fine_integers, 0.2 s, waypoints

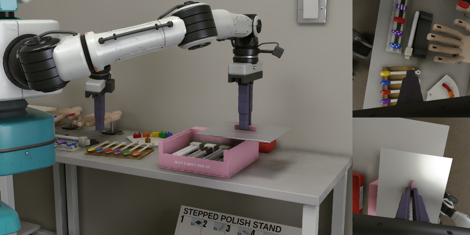R 596 -279 130, 0 0 -100, -94 -35 0, 7. L 431 189 75, 10 20 -97, 76 62 21, 0. Base. Camera -418 -1202 416, 63 75 -19, 77 -64 -1
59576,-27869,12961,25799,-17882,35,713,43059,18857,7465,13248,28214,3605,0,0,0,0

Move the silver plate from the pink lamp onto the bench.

60446,-30964,12961,25781,-17907,30,0,42499,19945,7328,14184,27865,2995,2900,1,1,1
